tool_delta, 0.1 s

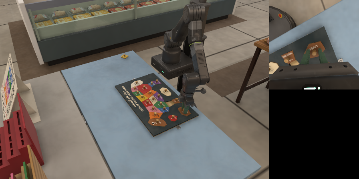R 289 915 910, 0 100 0, 13 0 -99, 28. Base. Camera 945, -1 64 77, 100 1 0

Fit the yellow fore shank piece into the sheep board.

R500500490 B500500500
